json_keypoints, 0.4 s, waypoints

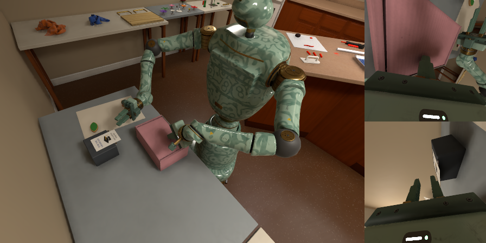R 686 -170 116, 91 41 0, 0 -1 -100, 27. L 526 34 98, 10 -65 -75, -2 -76 65, 0. Base. Camera 835 439 755, -46 -50 -73, -79 61 8
{"right": {"points": [576.4, -218.9, 115.6, 685.7, -169.6, 139.2, 686.0, -169.9, 92.3]}, "left": {"points": [514.3, 112.4, 188.8, 525.6, 26.9, 104.7, 525.9, 42.1, 91.7]}, "base": [0.0, 0.0, 0.000]}

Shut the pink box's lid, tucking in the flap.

{"right": {"points": [581.0, -213.0, 97.1, 690.4, -163.8, 119.2, 690.6, -164.1, 75.3]}, "left": {"points": [522.1, 116.8, 203.4, 533.2, 31.5, 119.1, 533.6, 46.7, 106.1]}, "base": [0.0, 0.1, 0.000]}
